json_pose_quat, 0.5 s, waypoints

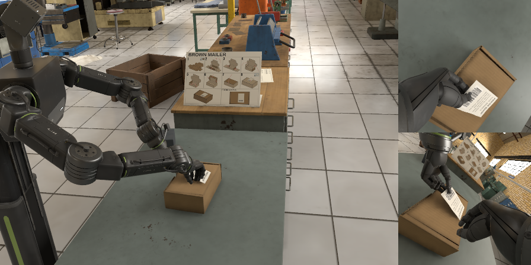R 598 -113 139, 7 16 -98, 41 90 17, 5, tips 13 31 105, 18 48 106, 3 48 105, -10 48 102, -23 50 92. L 563 17 118, 85 -28 -45, 34 -37 87, 0, tips 13 -35 104, 19 -43 105, 5 -41 105, -9 -36 47, -18 -35 43. Base. Camera 648 -1323 900, -1 90 -43, 100 -2 -6
{"right": {"position": [0.598, -0.113, 0.139], "rotation": [0.016, 0.213, 0.973, 0.086], "gripper": 0.005, "thumb": [0.013, 0.031, 0.105], "index": [0.018, 0.048, 0.106], "middle": [0.003, 0.048, 0.105], "ring": [-0.010, 0.048, 0.102], "little": [-0.023, 0.050, 0.092]}, "left": {"position": [0.563, 0.017, 0.118], "rotation": [0.385, 0.747, 0.409, 0.355], "gripper": 0.000, "thumb": [0.013, -0.035, 0.104], "index": [0.019, -0.043, 0.105], "middle": [0.005, -0.041, 0.105], "ring": [-0.009, -0.036, 0.047], "little": [-0.018, -0.035, 0.043]}, "base": [0.000, 0.000, 0.000]}

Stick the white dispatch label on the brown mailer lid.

{"right": {"position": [0.634, -0.031, 0.110], "rotation": [0.021, 0.212, 0.973, 0.084]}, "left": {"position": [0.557, 0.019, 0.099], "rotation": [0.321, 0.789, 0.430, 0.298], "thumb": [0.012, -0.062, 0.089], "index": [0.017, -0.031, 0.099], "middle": [0.004, -0.028, 0.096], "ring": [-0.009, -0.035, 0.047], "little": [-0.018, -0.035, 0.042]}}
